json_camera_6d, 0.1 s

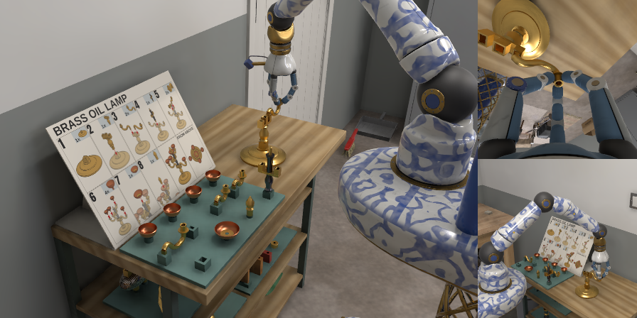R 121 -179 1446, 3 83 56, 49 -50 72, 14, tips 0 -14 145, 14 9 147, -13 8 147. Base. Camera 712, 1 -87 -49
{"arm": {"position": [0.121, -0.179, 1.446], "rotation": [-0.872, -0.252, 0.420, 0.489, -0.497, 0.717], "gripper": 0.014, "thumb": [0.000, -0.014, 0.145], "index": [0.014, 0.009, 0.147], "middle": [-0.013, 0.008, 0.147]}, "base": [0.000, 0.000, 0.000]}

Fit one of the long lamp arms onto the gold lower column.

{"arm": {"position": [0.121, -0.182, 1.443], "rotation": [-0.872, -0.252, 0.420, 0.489, -0.497, 0.717], "gripper": 0.021, "thumb": [0.000, -0.019, 0.146], "index": [0.018, 0.011, 0.147], "middle": [-0.018, 0.010, 0.147]}, "base": [0.000, 0.000, 0.000]}
